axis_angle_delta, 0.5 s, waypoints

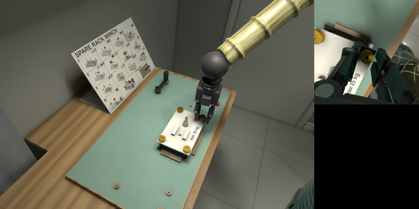R 569 -118 93, 0 -1 -100, -92 -38 1, 30. Camera 309 439 701, 49 -54 -69, -73 -69 2

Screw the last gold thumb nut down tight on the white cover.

position: 0.1 -0.1 -0.1; rotation: 0.00 0.00 1.00 62.6
